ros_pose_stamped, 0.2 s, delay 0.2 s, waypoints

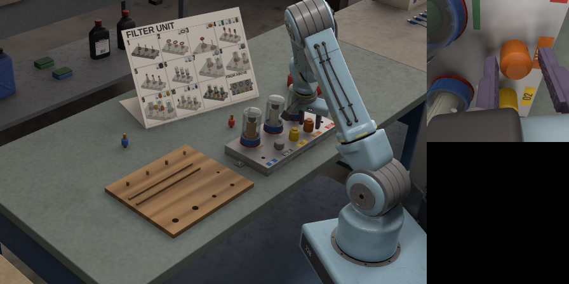R 24 -478 909, -13 -14 -98, -72 69 0, 39. Base. Camera 802 1040 1918, -26 -80 -55, -96 29 4
pose: {position: {x: 0.0236, y: -0.4784, z: 0.9087}, orientation: {x: 0.392, y: -0.915, z: 0.039, w: 0.090}}
gripper: {position: 0.0388}
base: {forward: 0.0000, left: 0.0000, turn_left: 0.000}

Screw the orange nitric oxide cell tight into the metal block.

pose: {position: {x: 0.0274, y: -0.4652, z: 0.9100}, orientation: {x: 0.737, y: -0.669, z: 0.073, w: 0.067}}
base: {forward: -0.0001, left: -0.0001, turn_left: 0.000}
